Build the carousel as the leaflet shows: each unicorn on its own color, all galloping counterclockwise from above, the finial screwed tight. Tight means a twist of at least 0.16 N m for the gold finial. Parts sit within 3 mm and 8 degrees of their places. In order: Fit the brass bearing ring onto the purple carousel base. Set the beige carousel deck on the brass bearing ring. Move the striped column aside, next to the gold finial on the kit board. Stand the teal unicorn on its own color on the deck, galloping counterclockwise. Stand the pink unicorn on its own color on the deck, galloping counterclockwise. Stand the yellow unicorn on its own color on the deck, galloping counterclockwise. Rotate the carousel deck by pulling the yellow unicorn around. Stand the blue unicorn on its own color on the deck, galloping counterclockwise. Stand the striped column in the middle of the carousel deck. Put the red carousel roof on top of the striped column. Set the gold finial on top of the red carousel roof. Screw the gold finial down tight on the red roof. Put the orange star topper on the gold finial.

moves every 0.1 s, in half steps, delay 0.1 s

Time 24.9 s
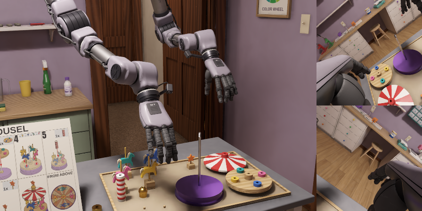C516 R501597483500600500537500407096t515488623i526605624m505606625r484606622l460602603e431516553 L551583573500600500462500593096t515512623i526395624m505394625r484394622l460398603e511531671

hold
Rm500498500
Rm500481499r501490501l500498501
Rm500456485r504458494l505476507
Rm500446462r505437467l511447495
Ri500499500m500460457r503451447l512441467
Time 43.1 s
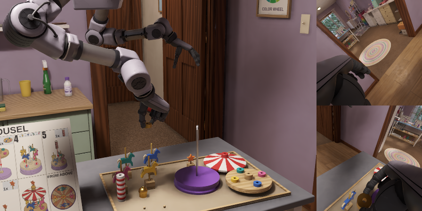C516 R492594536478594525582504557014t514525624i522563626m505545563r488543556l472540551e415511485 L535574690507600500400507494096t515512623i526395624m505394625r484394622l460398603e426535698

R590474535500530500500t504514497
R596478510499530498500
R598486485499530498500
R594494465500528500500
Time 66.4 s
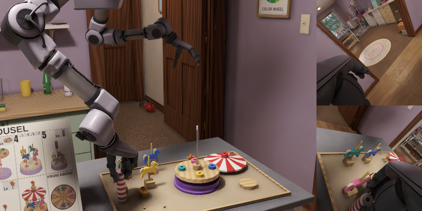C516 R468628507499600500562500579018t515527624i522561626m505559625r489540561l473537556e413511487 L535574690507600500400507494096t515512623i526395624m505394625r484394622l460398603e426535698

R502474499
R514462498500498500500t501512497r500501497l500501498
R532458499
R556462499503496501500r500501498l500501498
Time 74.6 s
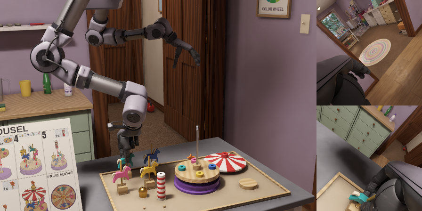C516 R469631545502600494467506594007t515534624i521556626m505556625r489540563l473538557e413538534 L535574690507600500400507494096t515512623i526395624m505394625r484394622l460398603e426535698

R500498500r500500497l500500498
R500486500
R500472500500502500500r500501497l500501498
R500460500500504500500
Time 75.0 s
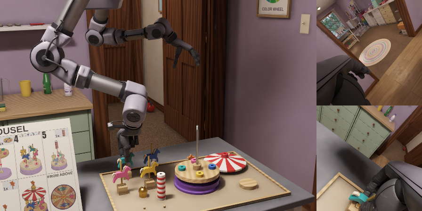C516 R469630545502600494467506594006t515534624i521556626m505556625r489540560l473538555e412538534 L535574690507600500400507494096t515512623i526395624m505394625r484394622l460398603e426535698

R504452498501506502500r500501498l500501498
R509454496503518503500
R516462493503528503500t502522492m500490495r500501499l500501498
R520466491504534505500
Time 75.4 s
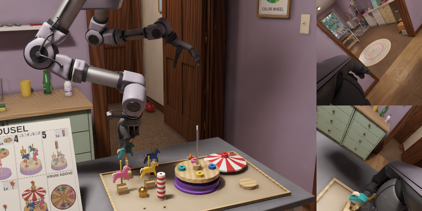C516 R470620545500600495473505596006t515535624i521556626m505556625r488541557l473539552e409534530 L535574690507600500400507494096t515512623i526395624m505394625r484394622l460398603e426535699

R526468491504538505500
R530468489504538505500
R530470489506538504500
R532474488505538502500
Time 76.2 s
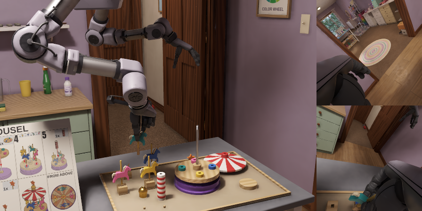C516 R482608540493600503528499596006t514534624i521556625m505556625r488542556l472540551e409525506 L535574690507600500400507494096t515512623i526395624m505394625r484394622l460398603e426535699

R539484485507536501500
R537488486506536499500
R537490484504538500500
R538492483504538500500
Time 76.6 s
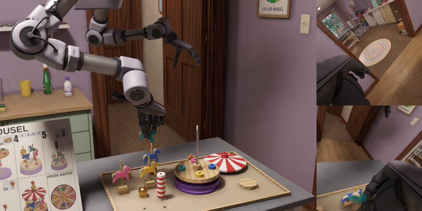C516 R490604537494599510553495585006t514534624i521556625m505556625r488542556l472540551e411521498 L535574690507600500400507494096t515512623i526395624m505394625r484394622l460398603e426535699

R541494484506536499500
R541498484505538498500
R541500484505538498500
R537504486505536498500
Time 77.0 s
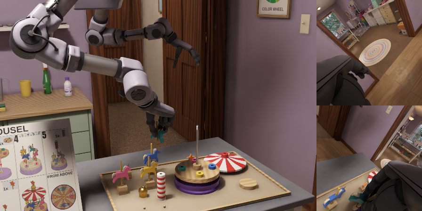C516 R499603534497599516575491566006t514534624i521556625m505556625r488542556l472540551e412521497 L535574690507600500400507494096t515512623i526395624m505394625r484394622l460398603e426535699

R539506485505538498500
R537512486505538498500
R536516486505536496500
R534520487505538496500t504522492i499485494r500501499
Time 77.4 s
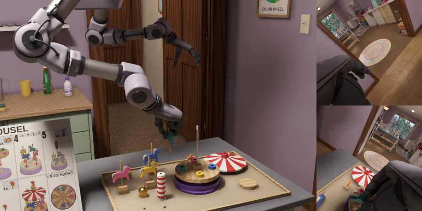C516 R507604531504598520590488542006t514534624i521556625m505556625r488542556l472540551e412525502 L535574690507600500400507494096t515512623i526395624m505394625r484394622l460398603e426535698

R531524491503538497500
R525528491503534497500
R519530494503530497500
R511528495501524497500
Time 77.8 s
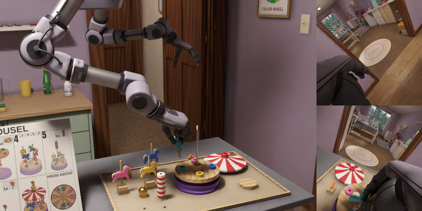C516 R514609529512597522597485517006t515534624i521556626m505556625r488543556l472540551e412531513 L535574690507600500400507494096t515512623i526395624m505394625r484394622l460398603e426535698

R504524500499514498500
R500516500499506498500
hold
hold
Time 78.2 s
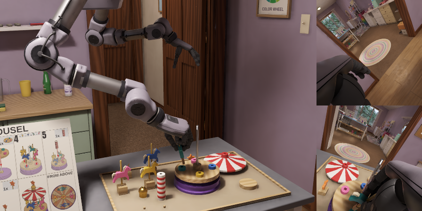C516 R516614528516596521598483505006t515534624i521556626m505556625r488543556l472540551e413535520 L535574690507600500400507494096t515512623i526395624m505394625r484394622l460398603e426535698

hold
R500500500502500504500
R500498500501498508500
R502500499501498508500
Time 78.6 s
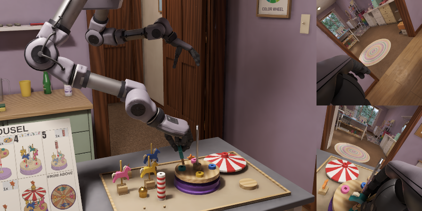C516 R516614528514597522599485505006t515534624i521556626m505556625r488543556l472540551e413535520 L535574690507600500400507494096t515512623i526395624m505394625r484394622l460398603e426535698

R501506497
R499510498501500502500
R497508497
R496504495
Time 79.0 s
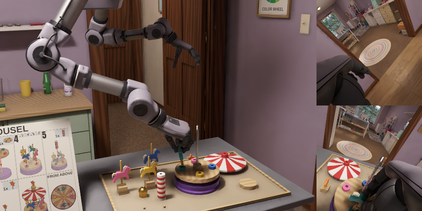C516 R516615528511597522599488505006t515534624i521556626m505556625r488543556l472540551e414535519 L535574690507600500400507494096t515512623i526395624m505394625r484394622l460398603e426535698

R495502493
R497502497
R502502504493500505500
R508502508488500512500
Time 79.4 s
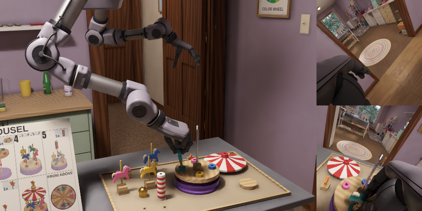C516 R515616527511597522599488506006t515534624i521556626m505556625r488543556l472540551e414535518 L535574690507600500400507494096t515512623i526395624m505394625r484394622l460398603e426535698

R512500512486500513500
R509502511486500513500
R509502509488500512500
R509502509488500512500
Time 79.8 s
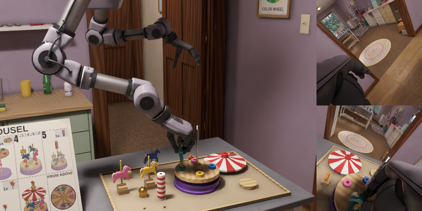C516 R517616529501599512600498506007t515534624i521556626m505556625r488543556l472540551e417539525 L535574690507600500400507494096t515512623i526395624m505394625r484394622l460398603e426535698

R509502509489500509500
R506506508492500506500
R503508503
R500510500
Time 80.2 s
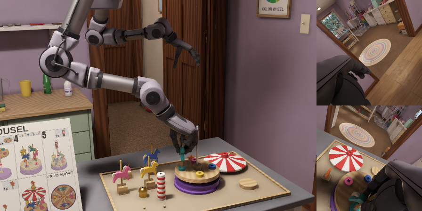C516 R518617530496600505600504506006t515534624i521556626m505556625r488543556l472540551e420542532 L535574690507600500400507494096t515512623i526395624m505394625r484394622l460398603e426535698

R500512500i499484493m500491496
R500512500
R500510500
R500508500
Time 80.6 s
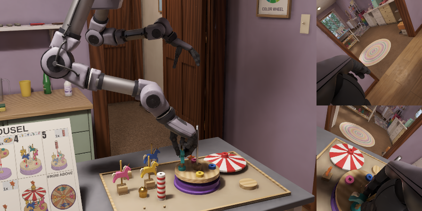C516 R518620530496600505600504506007t515534624i521555626m505556625r488543556l472540551e421542533 L535574690507600500400507494096t515512623i526395624m505394625r484394622l460398603e426535698

hold
hold
R498500501501500493500t503520493i499485494m500492496
R496500500501500487500t501509498i499493498m500496499
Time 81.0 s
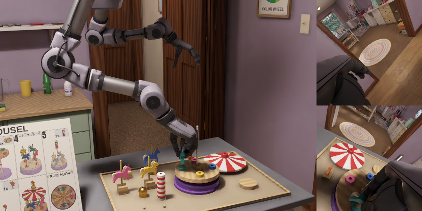C516 R518620530496600505600503506006t515534624i521555626m505556625r488543556l472540551e421543533 L535574690507600500400507494096t515512623i526395624m505394625r484394622l460398603e426535698

R493502499501500482500t500499500i500501500m500501500
R496500500503502481500
R496500500502502484500
R496500500500500489500t500500499i500501500m500501500
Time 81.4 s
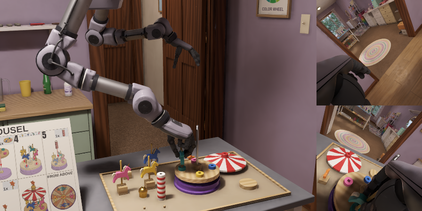C516 R517620530509599506599491505010t514532625i521557626m505558626r488543556l472540551e417540533 L535574690507600500400507494096t515512623i526395624m505394625r484394622l460398603e426535698

R496500500t500498500i500502500m500502500
Rt500495499i501506499m500506499r500499502l500499501
Rt500494500i501508499m500508499r500499505l500499504
Rt501497500m500506500r500499505l501498505
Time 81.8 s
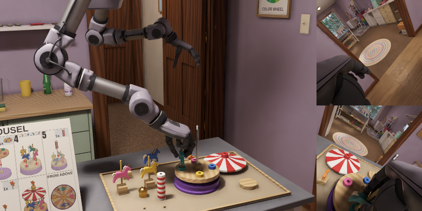C516 R517621530512599506599487506017t514529624i522561625m505562625r488542557l472539552e416540533 L535574690507600500400507494096t515512623i526395624m505394625r484394622l460398603e426535698

Ri500503500r500499505l500498505
R500496500500500496500t500498500i500503500m500503500r500499505l500499504
R497488499500500491500t500495500i501506500m500506500r500499504l500500503
R494476501501502488500r500499503
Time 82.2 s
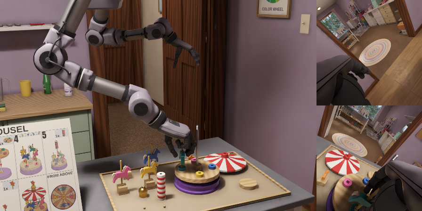C516 R517620530514599506599485506026t515526624i522567625m505568625r489541564l473537558e415539533 L535574690507600500400507494096t515512623i526395624m505394625r484394622l460398603e426535698

R494462501501502488500
R497452499501502493500
R497442499499506498500
R488440499499514503500
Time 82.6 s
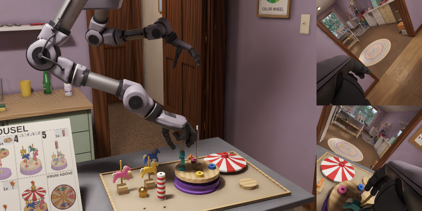C516 R516611530521598506598479504035t515522624i523572625m505572625r489540566l473538559e410536532 L535574690507600500400507494096t515512623i526395624m505394625r484394622l460398603e426535699

R474446496500526504500
R459458492499534507500
R449466490500538509500
R444478487500538509500
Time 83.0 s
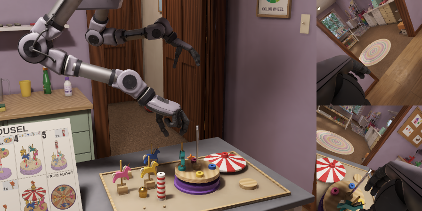C516 R509600528517598502597483484035t515522624i523572625m505572625r489540566l473538559e403531538 L535574690507600500400507494096t515512623i526395624m505394625r484394622l460398603e426535699

R441490485499538507500
R438500484501536506500
R440510483501536508500
R442514482501536508500
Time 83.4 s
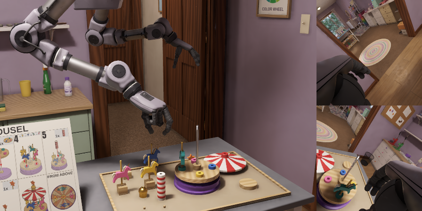C516 R496598525512599498590489458035t515522624i523572625m505572625r489540566l473538559e395523545 L535574690507600500400507494096t515512623i526395624m505394625r484394622l460398603e426535699

R442518482503538507500
R442522482503538507500
R443524484503538507500
R444528487505536507500
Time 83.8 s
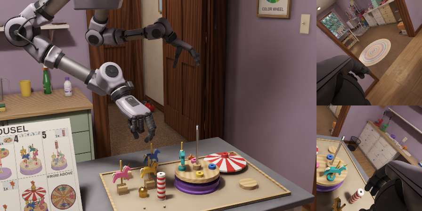C516 R484602521505600498575495435035t515522624i523572625m505572625r489540566l473538559e391518546 L535574690507600500400507494096t515512623i526395624m505394625r484394622l460398603e426535699

R444530487505536507500
R449536488505538507500
R457544491505538507500
R469550494505534507500
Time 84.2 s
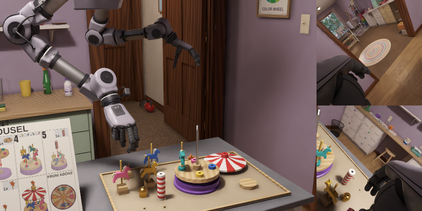C516 R472610519501600501555501416035t515522624i523572625m505572625r489540566l473538559e390516547 L535574690507600500400507494096t515512623i526395624m505394625r484394622l460398603e426535698

R478550494505532507500
R489546496504526505500
R496538500503518503500
R498524501
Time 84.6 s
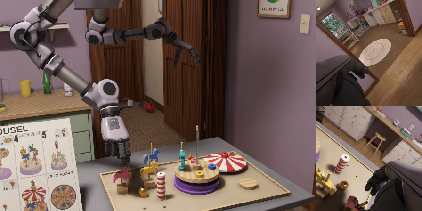C516 R468620518498600505535505407035t515522624i523572625m505572625r489540566l473538559e394522548 L535574690507600500400507494096t515512623i526395624m505394625r484394622l460398603e426535698

R500512500501504502500
hold
R500500500500500500500
hold
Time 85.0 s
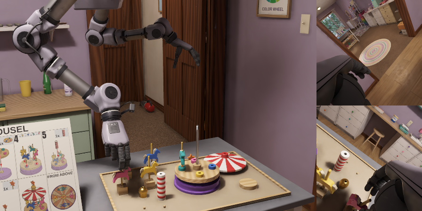C516 R468622518498600506532506406035t515522624i523572625m505572625r489540566l473538559e396524548 L535574690507600500400507494096t515512623i526395624m505394625r484394622l460398603e426535698

hold
R500516500500498500500t500504500i500498500m500497500
R498532501t500505500i500496500m500495500
R500536500t500505500m500495500
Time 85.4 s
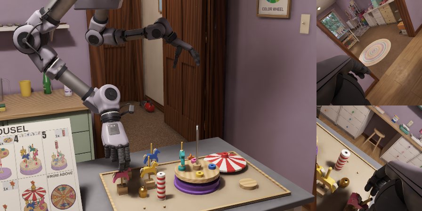C516 R468625518498600506533506406032t515524624i523571625m505570625r489540566l473538559e397524548 L535574690507600500400507494096t515512623i526395624m505394625r484394622l460398603e426535698

R500532500t500504500i500496500m500495500
R500522500t500504500i500496500m500495500
R500512500i500496500m500495500
Rt500503500i500496500m500495500
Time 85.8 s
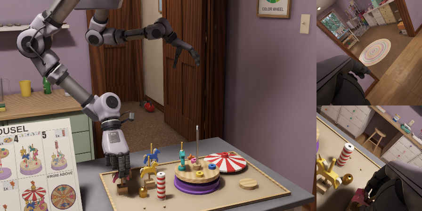C516 R468630518498600506533506406020t515530624i522566625m505564625r489540566l473538559e399527547 L535574690507600500400507494096t515512623i526395624m505394625r484394622l460398603e426535698

Rt500503500i500496500m500495500
R500500500t500504500i500496500m500495500
Rt500504500i500496500m500495500
Rt500504500i500496500m500495500
